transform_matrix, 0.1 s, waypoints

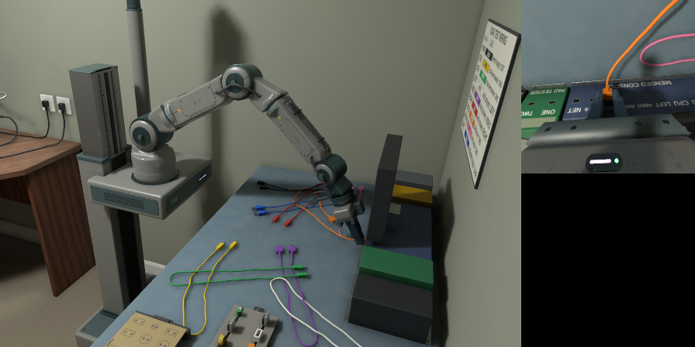R 773 -52 53, 46 0 -89, -1 100 0, 16. Base. Camera 838 -1073 710, -31 85 -43, 93 36 3
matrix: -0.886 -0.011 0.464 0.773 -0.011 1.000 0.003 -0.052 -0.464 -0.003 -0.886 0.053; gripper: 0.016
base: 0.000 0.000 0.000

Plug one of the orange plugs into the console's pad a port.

matrix: -0.883 -0.010 0.468 0.782 -0.011 1.000 0.000 -0.052 -0.468 -0.005 -0.884 0.052; gripper: 0.000
